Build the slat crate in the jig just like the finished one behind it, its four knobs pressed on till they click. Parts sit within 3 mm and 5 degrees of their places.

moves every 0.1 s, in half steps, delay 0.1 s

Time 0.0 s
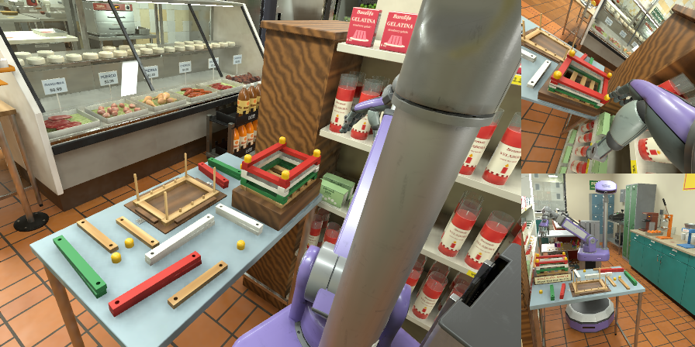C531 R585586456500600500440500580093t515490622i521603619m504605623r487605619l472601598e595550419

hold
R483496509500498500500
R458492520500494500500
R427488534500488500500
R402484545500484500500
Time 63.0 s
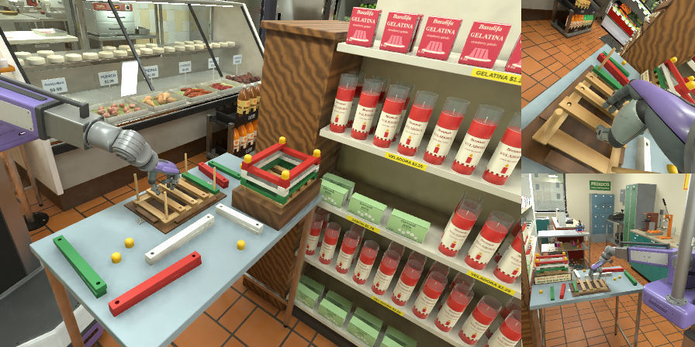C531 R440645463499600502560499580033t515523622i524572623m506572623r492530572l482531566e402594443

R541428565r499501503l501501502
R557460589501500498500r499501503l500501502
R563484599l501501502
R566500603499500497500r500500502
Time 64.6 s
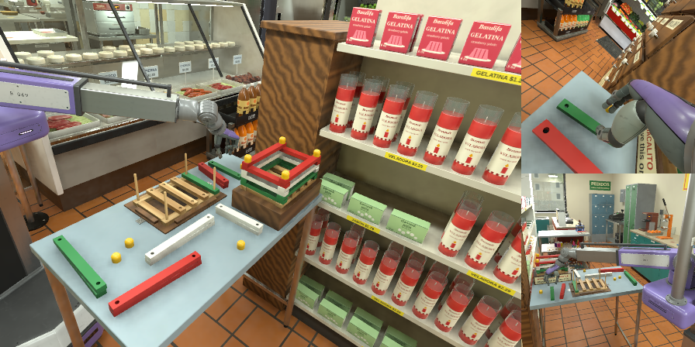C531 R483647530500600500559500581033t515523622i524571623m506572623r491531578l481532570e444592500

R501514503
hold
hold
hold
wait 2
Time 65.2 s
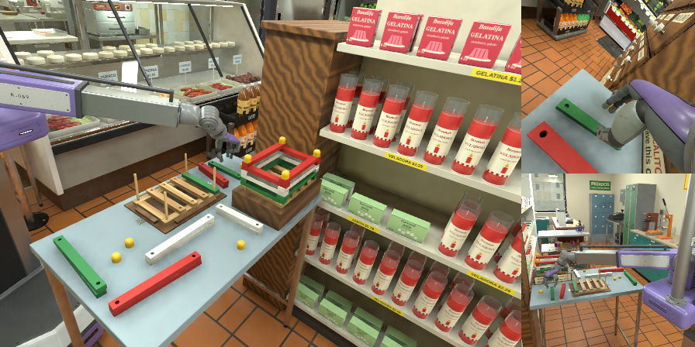C531 R484650531501600500559499581033t515523622i524571623m506572623r491531578l481532570e445597501

R498496496
hold
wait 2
R497518498499502502500
R494538499
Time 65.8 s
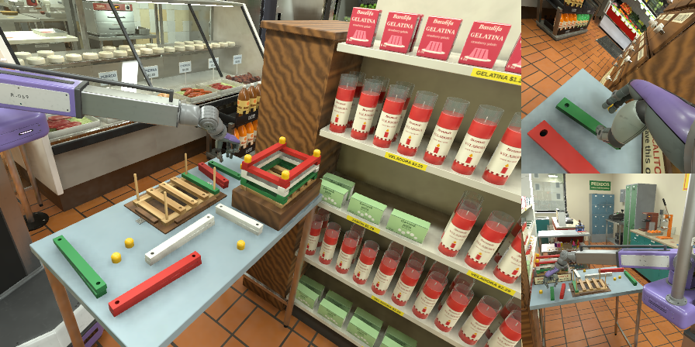C531 R484650530501600500559499581033t515523622i524571623m506572623r491531578l481532570e445597501

R496552500499504502500
R496548500
R497540498
R497530498
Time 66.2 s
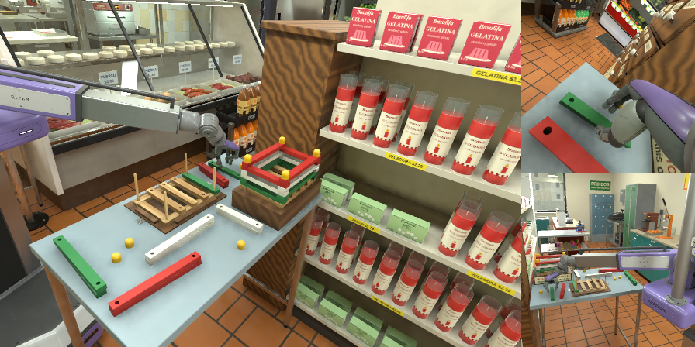C531 R483659530499600500561501580033t515523622i524571623m506572623r491531578l481532570e445604501

R498516499
R498506499
hold
hold
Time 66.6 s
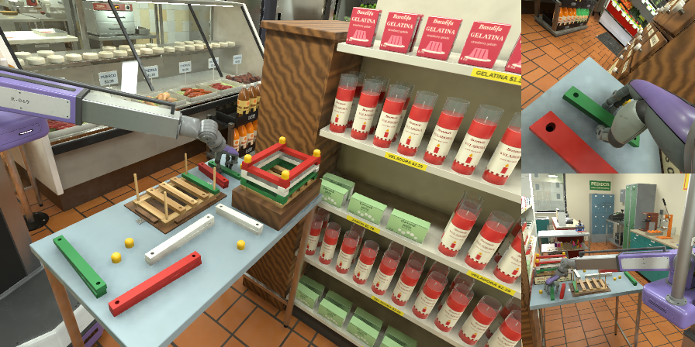C531 R483663530500600500561501580033t515523622i524571623m506572623r491531578l481532570e445608501

Rt500503500i500494500m500497500
Rt500505500i500493500m500495500
Ri500492499
Rt500504500i500493499m500495500
Rt500499500i500499500m500495500
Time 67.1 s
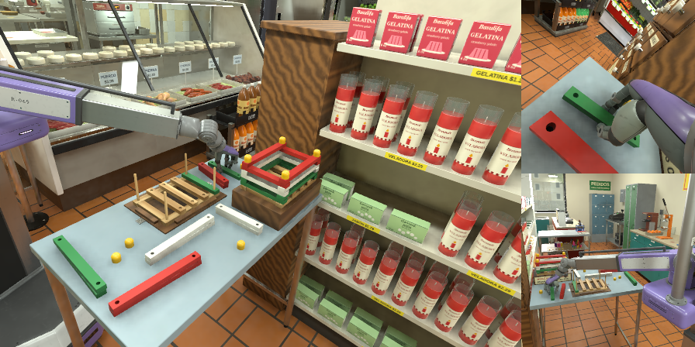C531 R483663530500600500561501580024t515527622i524565623m506567623r491531578l481532570e445608501

Rm500495500
Rm500495500
Rt501508498i499496499m500498499r500500499l501500500
Rt501515496i499493499m500497498r500499496l502499497
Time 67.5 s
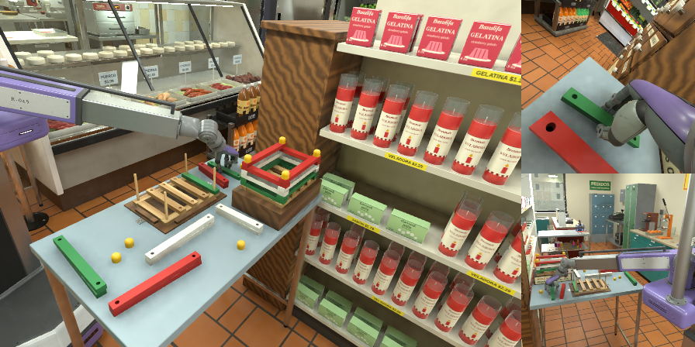C531 R483663530500600500561501580023t515525622i524564623m506563623r491531578l481532570e445608501

Rt502520494i499491498m500494497l502499496
R498482499t501517495m500493497r500499496
R498454499i499490498m500491497r500499496l502499496
R496420495t502517495r500499496l501499496
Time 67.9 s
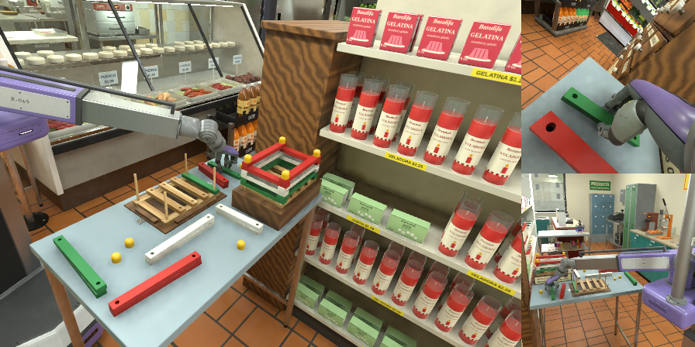C531 R483663530500600500561501580019t515529622i524562623m506563623r491530575l483531567e445607501

R491392488r500499496l501500496
R482382476r500499496l501500496
R471382458i498492498r500499496l501500497
R459398439t503518494r500499496l501500497
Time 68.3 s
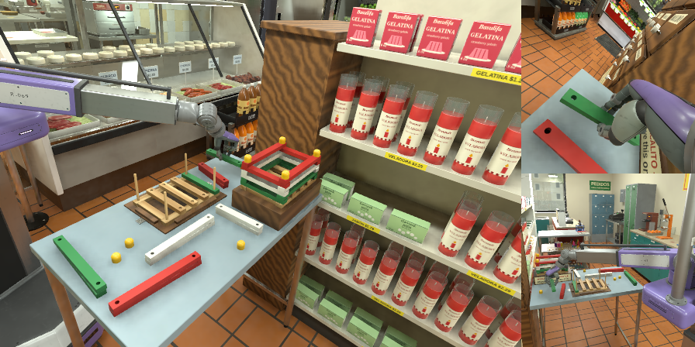C531 R482645528500600500561500580019t514528622i524561623m507563623r492529571l483530561e443592499

R449414424501498498500r500499496l500500498
R439436409
R432456401r500500497l500501499
R431472395
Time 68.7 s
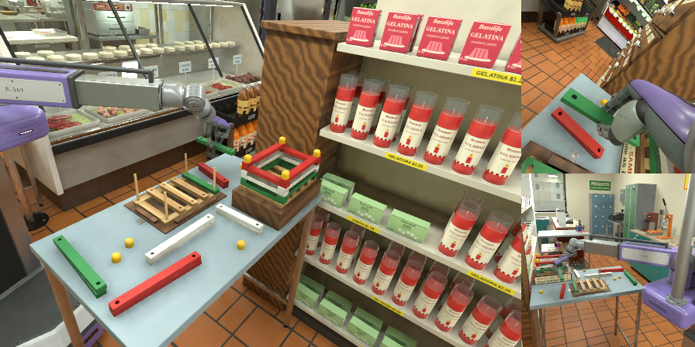C531 R473628515501600500560499580019t515528622i523561623m507563623r492528567l483530558e434578488

R429484394
R430488393r500501497
R429488394
R430488393
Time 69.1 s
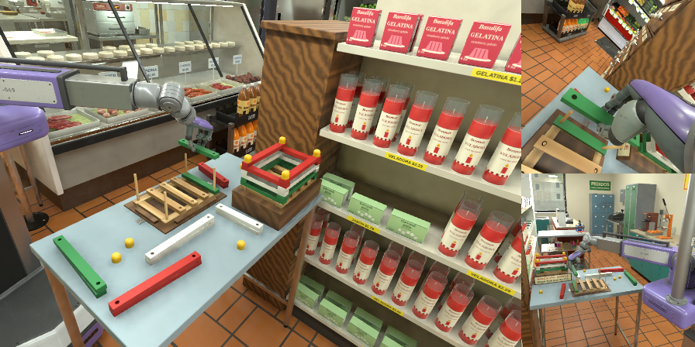C531 R460624495501600500560499580019t515528622i523561623m507562623r492528565l483531557e421574471

R429490392
R427490391
R429492392500498500500
R431496395
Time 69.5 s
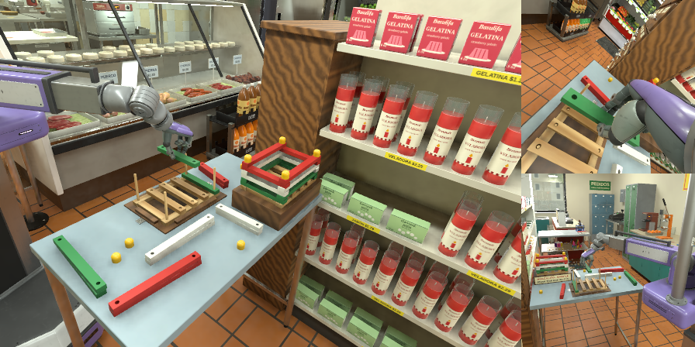C531 R447622475501600500560499580019t515528622i523561623m507562623r492529564l483531557e408573454

R433504399
R443514414
R458526437
R477532464
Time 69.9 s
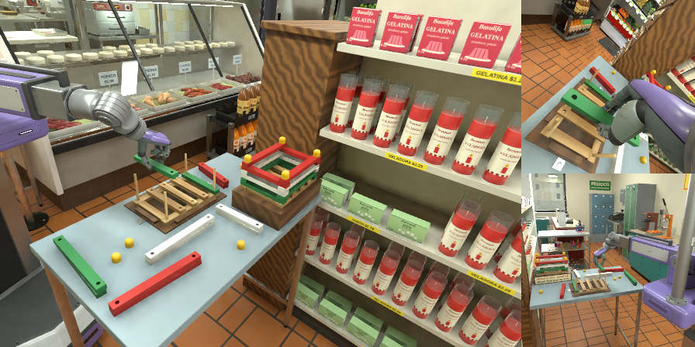C531 R435623457502600501559498580019t515528622i523561623m507562623r492529564l483531557e396573439

R489534482
R497524494
R498512499
R498502499500500500500
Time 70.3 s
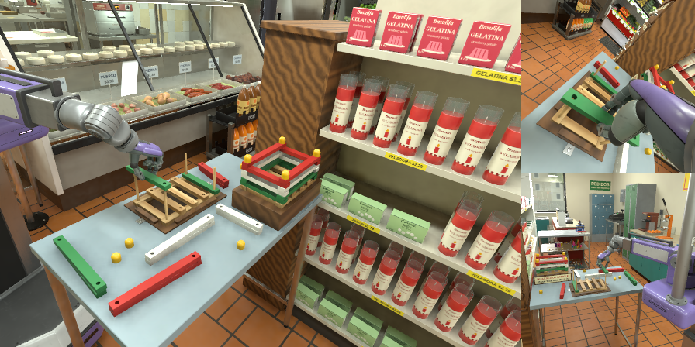C531 R432629452501600501559499580019t515528622i523561623m507562623r492529564l483531557e394578435

hold
R498498499
hold
R502502501499504502500t504518494m499492496
R504506500500508504500
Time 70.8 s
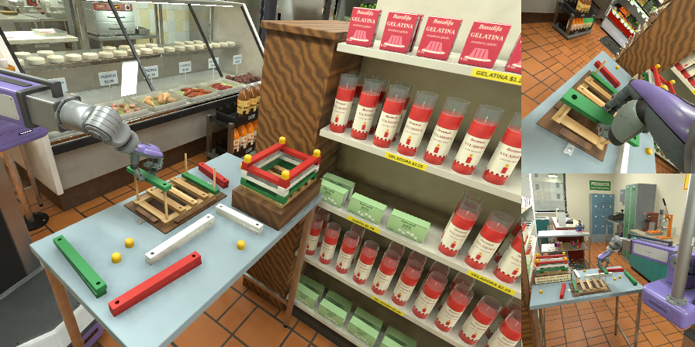C531 R432629452501600501559499580019t515528622i523561623m507562623r492529564l483531557e394579435

R503510499
R501510498
R498512499
R498512499
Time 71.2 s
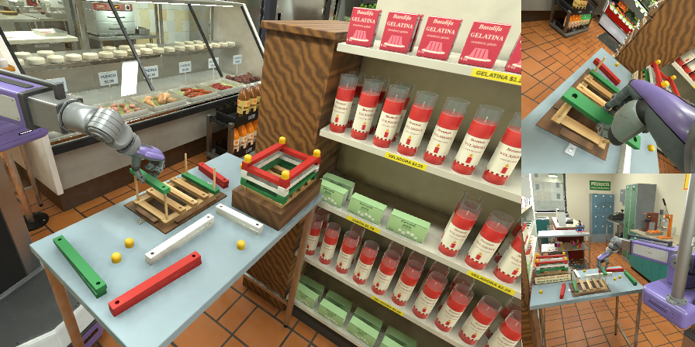C531 R433631452499600501562500578019t516528622i523562623m506562622r492529564l483531557e395580436

R498512499
R498498499t502518494m500494498
hold
hold
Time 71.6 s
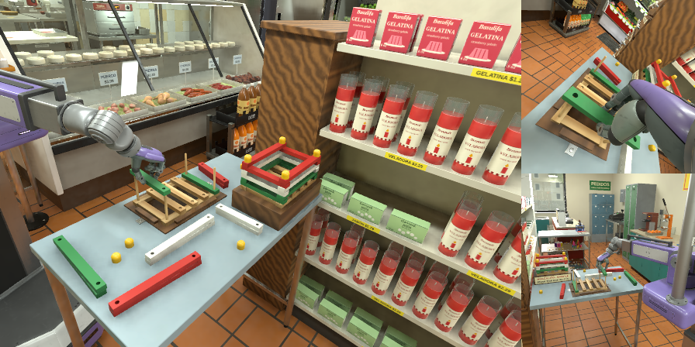C531 R433632452499600501562500578019t516528622i523562623m506562622r492529564l483531557e395581436

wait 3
R497496498498500496500
R496494500497500494500
R496492500495500493500
R497492501495500493500t501518494i499493498
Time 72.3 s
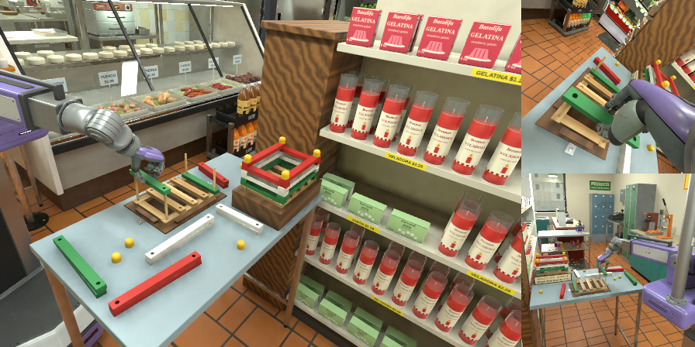C531 R433632452501600499562500578019t516528622i523562623m506562622r492529564l483531557e394581436

R497486501
R497484501
R498486499
hold
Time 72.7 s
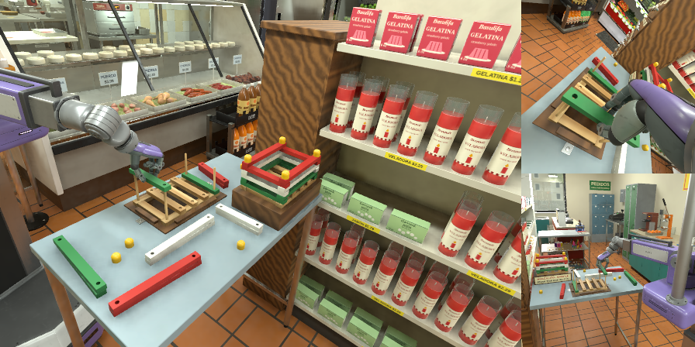C531 R433630452504600497562500578019t515528622i523562623m506562623r492529564l483531557e392579437

hold
hold
R498500499501500503500
R497504498503500506500
R497510498505498507500
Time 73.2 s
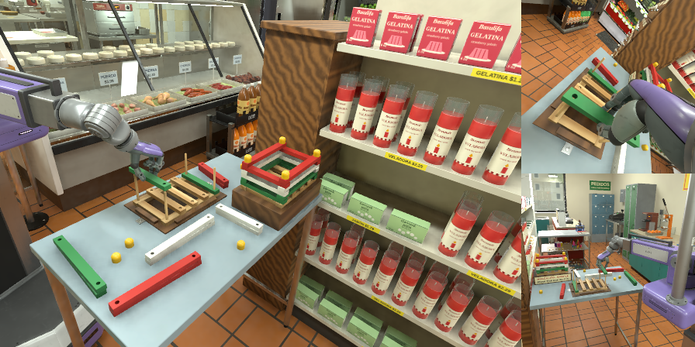C531 R433629452503600497562500578019t515528622i523562623m506562623r492529564l483531557e392578437

R497512498
R498512499
R498510499
R498510499
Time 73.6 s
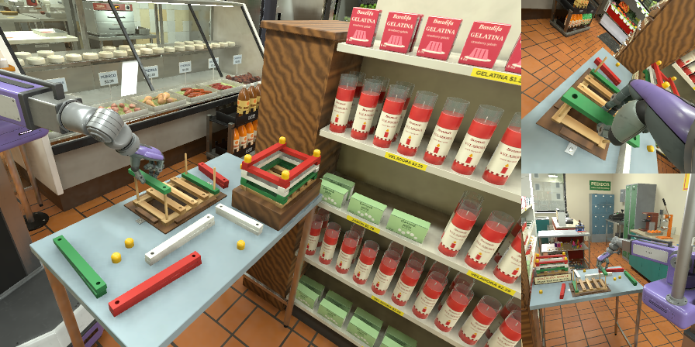C531 R432632452500600499561500579019t515528622i523562623m506562623r492529564l483531557e394580436

R498510499
R498508499
R498504499
hold
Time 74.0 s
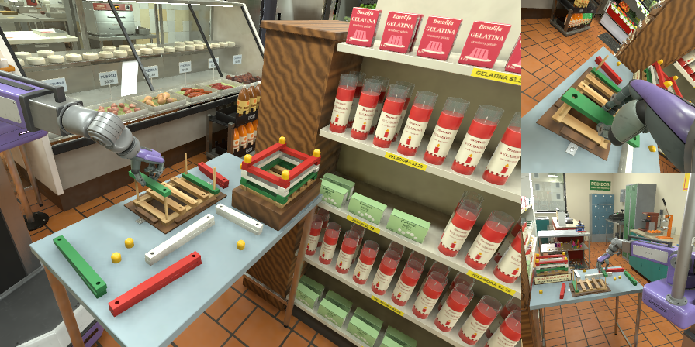C531 R432634452500600499561500579019t515528622i523562623m506562623r492529564l483531557e394582436

hold
R498518499
R498542499
R498568499
R498580499
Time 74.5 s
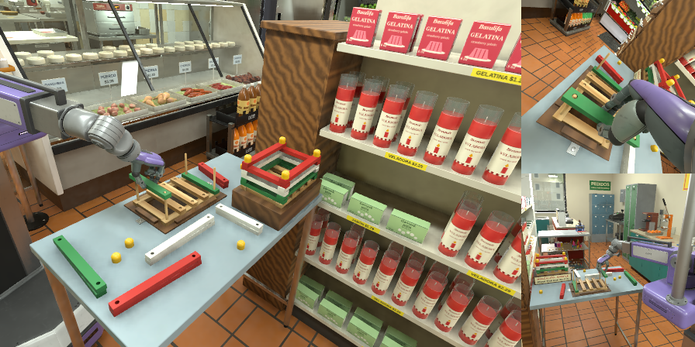C531 R432638452500600499561500579019t515528622i523562623m506562623r492529564l483531557e394585436

R497578498
R497568498
R498552499
R498538499
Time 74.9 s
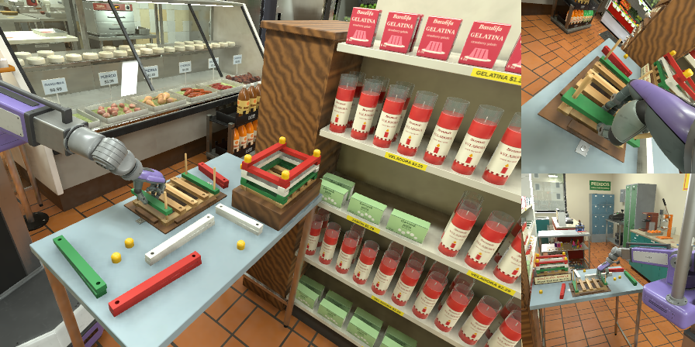C531 R432652452500600500561500579019t515528622i523562623m506562623r492529564l483531557e395597436

R498520499
hold
hold
hold
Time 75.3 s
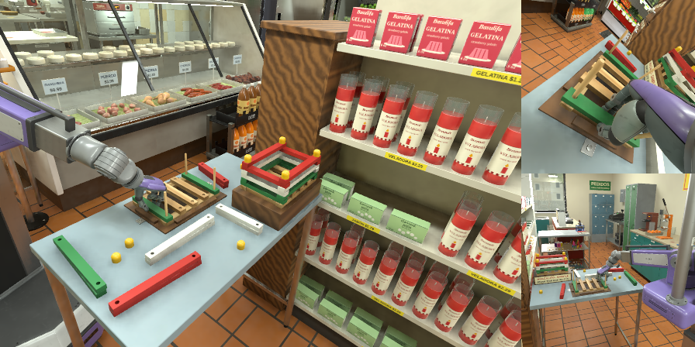C531 R432658452500600499561500579019t515528622i523562623m506562623r492529564l483531557e395602436

R498500499t501509497i500496499m500496498r500500499
Rt499500500i501500500m500501500r500500501l501500500
Rt500499500i500501500r499500500l499500500
Rm500501500r500500499l499500500
R498500499t500499500i499501500m500501500r500500499l500500501
Rm500501500l501500500
Rt500495500i500505500m500505500r500500501l501500501
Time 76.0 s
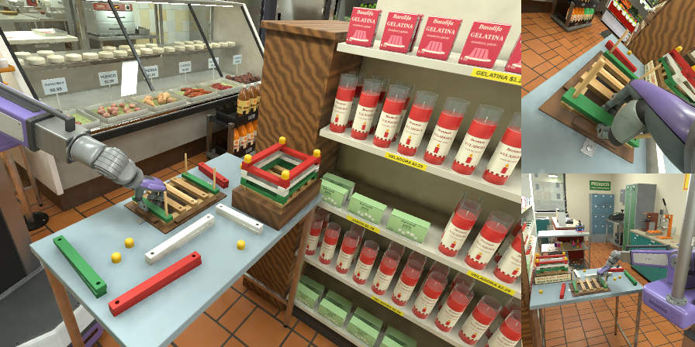C531 R432658452500600499561500579023t515526622i524564623m506564623r492529564l482531557e395602436

R498494499i500508500m500507500r500501507l500500505
R498470499t500497500r500501506l500500509
R498442499t500501500l500499508
R497412498r499501507l500501508
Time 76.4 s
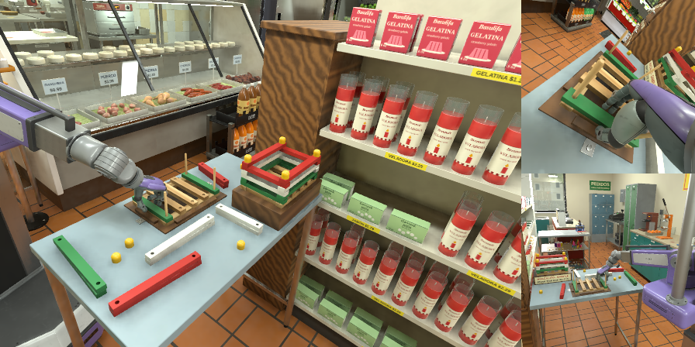C531 R432657452500600499561500579034t515522622i523571623m506571623r492529570l482531561e395601436

R495398493r499501506
R485402470500502500500r499501503l500502504
R473422443r500501502l500501502
R460460417l500501502
